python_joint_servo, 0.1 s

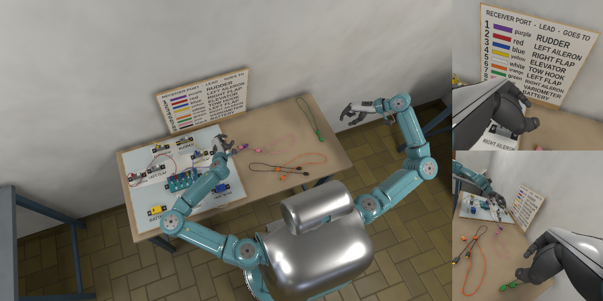R joints 93 81 -53 90 123 -82 -21, 472 -392 243, -3 31 -95, 75 63 18, 15, tips 15 25 125, 15 68 126, 7 43 74. L joints 92 53 -81 118 35 -53 128, 609 124 156, 38 -73 -57, -89 -46 0, 15, tips 15 -26 124, 15 -68 125, 6 -43 74. Torso joints 228. Base. Camera 13 327 1356, 41 -13 -90, -34 -94 -2
right.servo_j([1.621, 1.409, -0.923, 1.566, 2.145, -1.435, -0.374])
right.gripper.move(0.015)
right.move_thumb(0.015, 0.025, 0.125)
right.move_index(0.015, 0.068, 0.126)
right.move_middle(0.007, 0.043, 0.074)
left.servo_j([1.611, 0.924, -1.416, 2.057, 0.603, -0.923, 2.236])
left.gripper.move(0.015)
left.move_thumb(0.015, -0.026, 0.124)
left.move_index(0.015, -0.068, 0.125)
left.move_middle(0.006, -0.043, 0.074)
torso.move(0.228)
base.move(0.000, 0.000, 0.000)

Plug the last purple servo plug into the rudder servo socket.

right.servo_j([1.624, 1.403, -0.923, 1.569, 2.139, -1.435, -0.366])
right.move_thumb(0.015, 0.025, 0.124)
right.move_index(0.015, 0.067, 0.125)
left.servo_j([1.609, 0.929, -1.417, 2.053, 0.606, -0.915, 2.233])
left.move_middle(0.006, -0.043, 0.073)
base.move(-0.013, -0.032, 0.000)
